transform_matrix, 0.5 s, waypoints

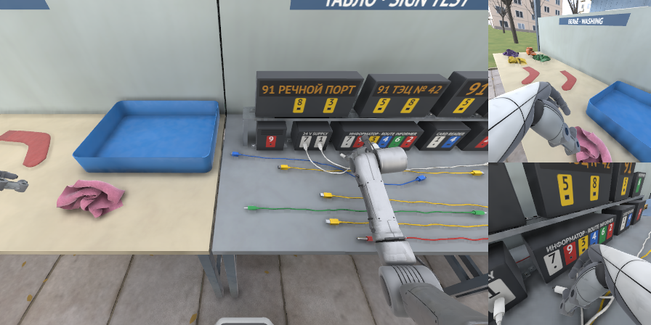R 739 -443 856, 53 37 -77, 57 -82 0, 12, tips 16 30 122, 18 71 123, 7 47 81, -11 43 71. L 451 559 1043, 58 -27 -77, -42 -91 0, 15, tips 16 -29 122, 18 -73 124, 7 -47 80, -11 -43 72. Base. Head 0 46. Camera 133 1 1434, 69 0 -72, 0 -100 0
right matrix: 0.627 0.573 0.527 0.739 0.440 -0.819 0.368 -0.443 0.643 0.001 -0.766 0.856; gripper: 0.012; thumb: 0.016 0.030 0.122; index: 0.018 0.071 0.123; middle: 0.007 0.047 0.081; ring: -0.011 0.043 0.071
left matrix: 0.695 -0.420 0.584 0.451 -0.322 -0.908 -0.269 0.559 0.643 -0.001 -0.766 1.043; gripper: 0.015; thumb: 0.016 -0.029 0.122; index: 0.018 -0.073 0.124; middle: 0.007 -0.047 0.080; ring: -0.011 -0.043 0.072
base: 0.000 0.000 0.000
head: -0.001 0.801

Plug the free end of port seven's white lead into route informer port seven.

right matrix: 0.635 0.559 0.533 0.755 0.425 -0.829 0.363 -0.432 0.644 -0.004 -0.765 0.822; thumb: 0.016 0.031 0.122; ring: -0.011 0.043 0.072
left matrix: 0.695 -0.420 0.584 0.451 -0.322 -0.908 -0.270 0.559 0.643 -0.001 -0.766 1.042; middle: 0.006 -0.047 0.080; ring: -0.011 -0.044 0.071
